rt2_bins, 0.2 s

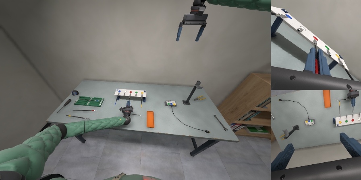R 800 -298 741, 0 0 -100, 0 100 0, 110. L 793 104 121, 100 -2 8, -5 -89 45, 5. Camera 149 1 881, 74 3 -67, 4 -100 0

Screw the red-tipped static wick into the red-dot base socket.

0 128 128 128 128 128 128 0 128 127 129 187 124 127 255
